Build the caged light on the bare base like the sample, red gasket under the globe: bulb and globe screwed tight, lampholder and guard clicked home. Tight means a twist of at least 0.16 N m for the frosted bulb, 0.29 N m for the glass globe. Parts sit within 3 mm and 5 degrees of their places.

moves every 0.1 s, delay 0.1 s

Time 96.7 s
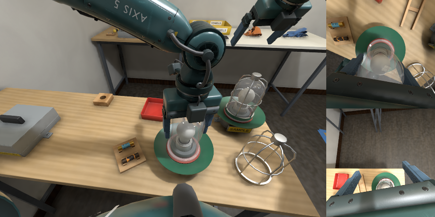C541 R572533369497585553600499508110e607530289 L516573309499600500599501515086e448487302 E507542

L500501500500539500495
L500500500500548500495
L499500500500550500500
L499500500500549500500e494514510
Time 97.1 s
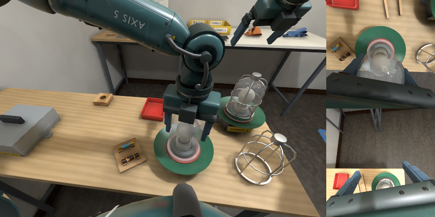C541 R572533369497585553600499508110e607530289 L516573309499600500591501459082e446492306 E507542

L499500500500549500495
L499501500500549500500
L499501500500550500500
L498501500499550500500
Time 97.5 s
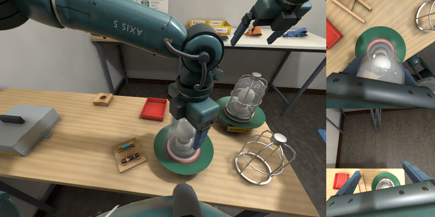C541 R572533369497585553600499508110e607530289 L516573309499600500540501408082e443498310 E507542

L498501500499549500500e496513507
L498501501499549500500
L498501501499549500500
L498501501499549500500
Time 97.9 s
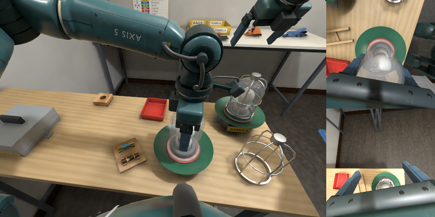C541 R572534369497585553600499508110e607530289 L516573309499600500460500409082e442506315 E507542

L498501501499549500500e497512505
L498501501499549500500
L498501501499549500500
L498501501499550500500
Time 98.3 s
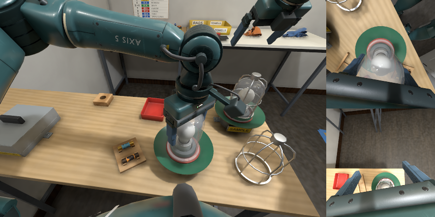C541 R572533369497585553600499508110e607530289 L516573309499600500413500451082e441509316 E507542

L498501501499546500500
L498500501499529500500
hold
hold
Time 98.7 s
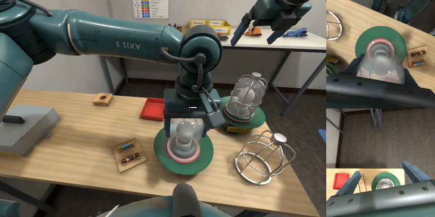C541 R572533369497585553600499508110e607530289 L516573308500600500400499503082e441514318 E507542

hold
L498500501499521501504e500502501
L498500501498542501500
L498500501498550501500
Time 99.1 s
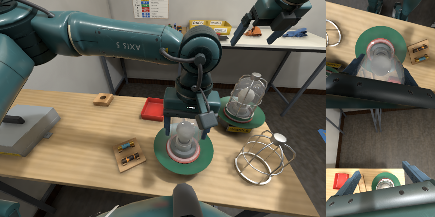C541 R572534369497585553600499508110e607530289 L516574309500600500403499524082e441515318 E507542

L498500501499550501500e501508502
L497500500499556500504
L497500500499558500500
L497500500500556499500
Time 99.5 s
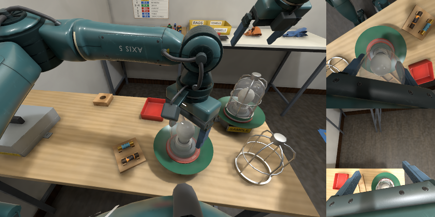C541 R572533369497585553600499508110e606530289 L516574309498600499441499581083e442519319 E507542

L498500501499554499500
L498500501499536499500
hold
hold
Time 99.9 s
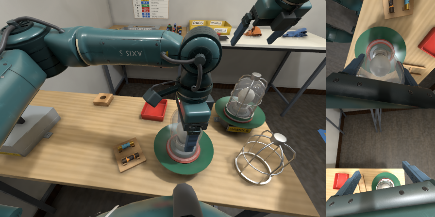C541 R572533369497585553600499508110e607530289 L516574309498600500494500600083e442523320 E507542

hold
L500500500499501500500
L500500499499500500528
hold
hold
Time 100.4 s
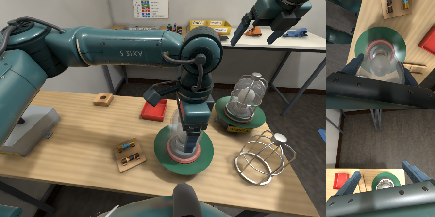C541 R572533369497585553600499508110e607530289 L516574308498600500495500600090e442523320 E507542

hold
hold
hold
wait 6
L500500500500496500500
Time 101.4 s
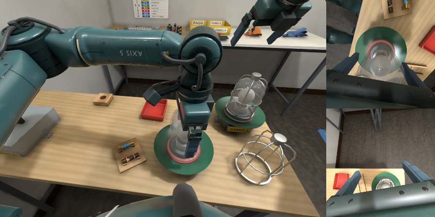C541 R572533369497585553600499508110e607530289 L516574308498600499495500600110e442523320 E507542

L500500500500477500500e500492498
L500500500501457500500
L500500500501447500500
L500500500500445500500
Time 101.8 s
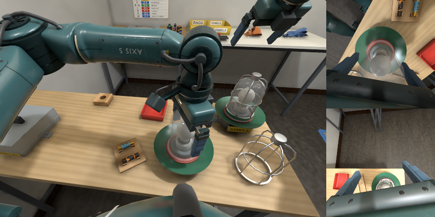C541 R572533369497585553600499508110e607530289 L516574308498600500463500593110e442520319 E507542

L500500500500445500500
L500500500501445501500e500488497
L500500500501445501500
L501500500500445500500
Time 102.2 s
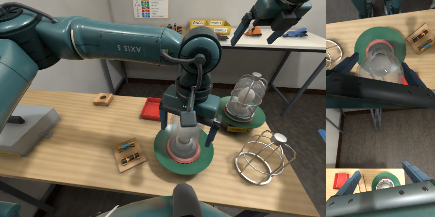C541 R572533369497585553600499508110e607530289 L516574308498600500407499537110e442516318 E507542

L500500500500445500500e500486495
L500500500500445500500
L500499500501445500500
L500497500501448500500
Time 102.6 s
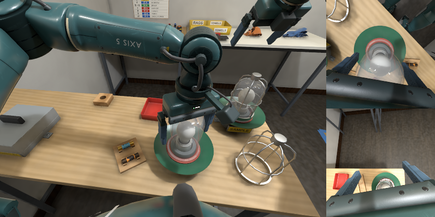C541 R572534369497585553600499508110e607530289 L516574308499600499410499457110e442511317 E507542

L500484500500467500500
L501468500
L504459500499497499500
L508458498499497497500e501482491
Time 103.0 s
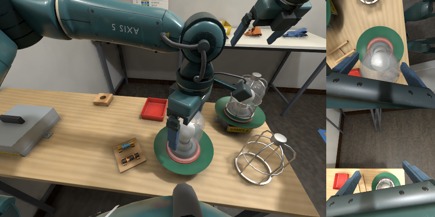C541 R572534369497585553600499508110e607530289 L516567308499600499441499419110e441505314 E507542

L519463495497494493500e504485492
L530470492496490489494
L536477490495488487500
L537481489495487486494
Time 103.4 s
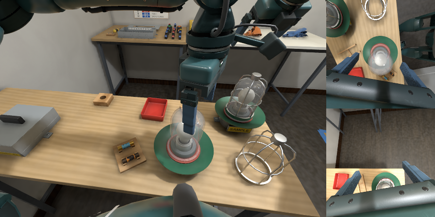C541 R572533369497585553600499508110e607530289 L524551306509599496449501414105e443499311 E507542

L538487489495487486500
L539492489495487486494
L540499491495488486500
L540505493495488486494
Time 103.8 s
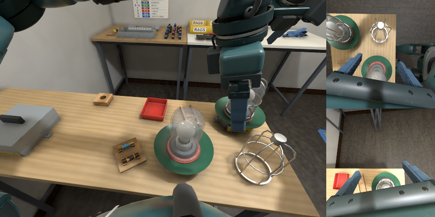C541 R572533369497585553600499508110e607530289 L540545301530595492467503406093e448499311 E507542

L538510495495489488500
L534514497496491490494e515504501
L526517498498494493500
L517516498500497496494
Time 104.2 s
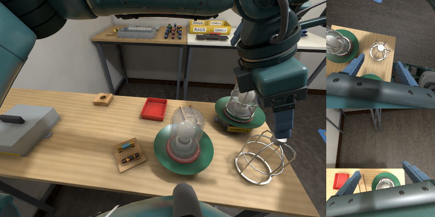C541 R572534369497585553600499508110e607530289 L556549299548588492483500401081e455502312 E507542

L508510499
L502504500500500500494
hold
L499500500500500500494
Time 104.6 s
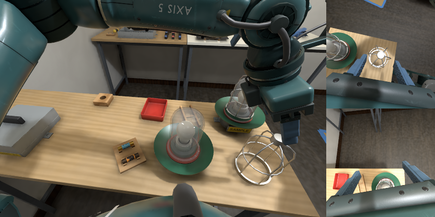C541 R572534369497585553600499508110e607530289 L561554298551586493486500401069e458503312 E507542

hold
L500500500500500500494
hold
hold
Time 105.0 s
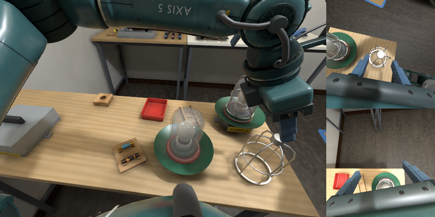C541 R572534369497585553600499508110e607530289 L561554298551586493486500401057e458503312 E507542

L505511500500500500490
L510521499
L512522498
L510517498
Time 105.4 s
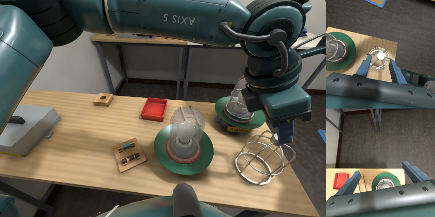C541 R572534369497585553600499508110e607530289 L564559298550586493486500401047e462505312 E507542

L507513498
L505510500500500500467
L504506500
L502503500
